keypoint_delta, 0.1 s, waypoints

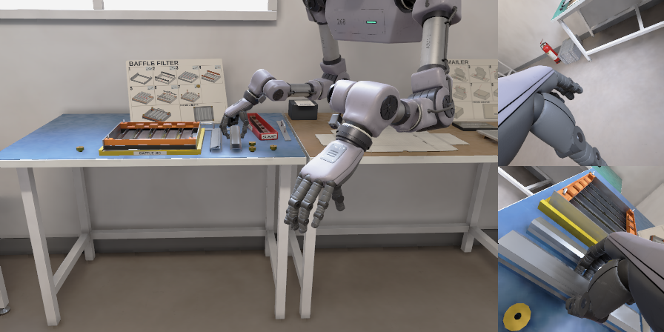R -49 415 1474, 0 100 0, -100 0 -5, 36, tips 15 21 124, 23 72 125, 5 72 125, -11 40 61, -27 37 55. L 128 340 681, 0 100 0, 84 0 54, 96, tips 15 12 123, 26 -105 124, 5 -106 125, -16 -106 122, -40 -102 103. Base. Camera 1225, 0 34 94, 100 -1 0

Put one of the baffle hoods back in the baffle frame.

R470440501486500498514500498t501511498i500494499m500495498r500501496l500501497 L500501500 B500500500
